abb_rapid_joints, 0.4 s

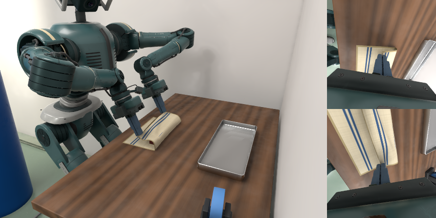R joints 95 36 -113 141 -129 83 21, 346 -114 50, 45 0 -89, 89 0 45, 1. L joints 95 32 -112 140 -128 85 25, 338 99 52, 45 0 -89, 89 1 45, 1. Torso joints 332. Base. Camera 757 -745 460, -41 82 -39, 90 44 0
T_ROB_R: MoveAbsJ [94.6,36.0,-112.9,140.5,-129.2,82.7,20.5], vmax, fine, tool0;
T_ROB_R: g_MoveTo 1.0;
T_ROB_L: MoveAbsJ [94.5,31.8,-111.8,140.4,-127.8,84.8,24.5], vmax, fine, tool0;
T_ROB_L: g_MoveTo 1.4;
Set_torso [332.4];
Set_base [0.0,0.0,0.0];

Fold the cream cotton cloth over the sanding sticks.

T_ROB_R: MoveAbsJ [89.4,34.1,-119.0,139.2,-145.3,84.7,25.1], vmax, fine, tool0;
T_ROB_R: g_MoveTo 1.2;
T_ROB_L: MoveAbsJ [90.1,28.8,-119.1,138.6,-143.1,86.9,30.0], vmax, fine, tool0;
T_ROB_L: g_MoveTo 2.3;
Set_base [-0.1,0.1,0.0];
